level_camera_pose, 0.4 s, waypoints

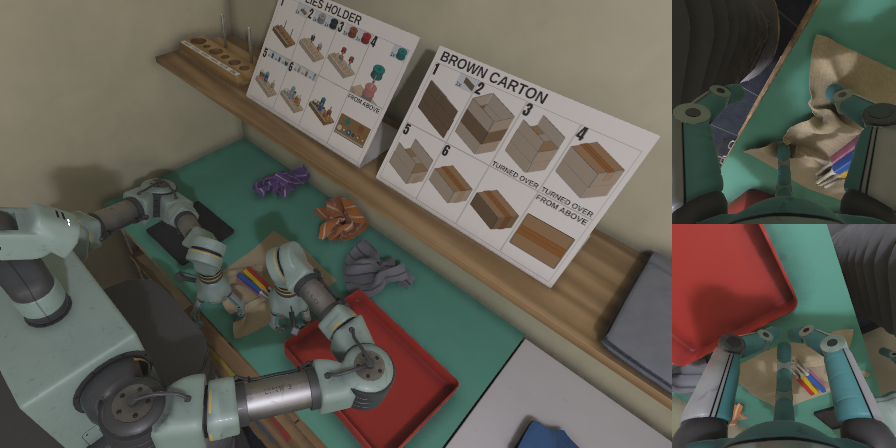R -58 944 574, 0 100 1, -96 0 30, 10, tips 0 -13 147, 11 7 147, -11 7 147. L -260 1028 659, -1 100 -2, -32 2 95, 101, tips 0 59 147, 49 -28 147, -52 -30 146. Base. Camera 1043, 4 71 70, 100 -6 0
R486736394500600501404500530010t500500500i500500500m500500500 L435757415499600498468502595101t500500500i500500500m500500500 B500500500

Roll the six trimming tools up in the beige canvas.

R486736393t500500499m499500499 L435757415498600498468502595104t500497500i498501500m496498500 B499500500
